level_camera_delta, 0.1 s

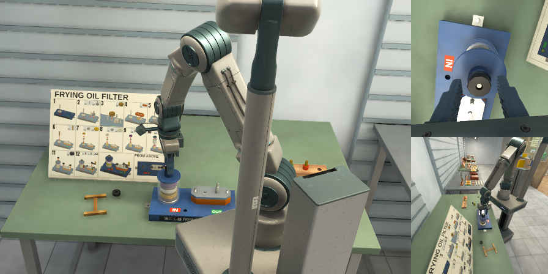R -82 899 1222, 1 100 0, -24 0 97, 43. Base. Camera 1060, 2 54 84, 100 -4 0

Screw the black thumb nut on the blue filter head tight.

R500500500500501500477 B500500500
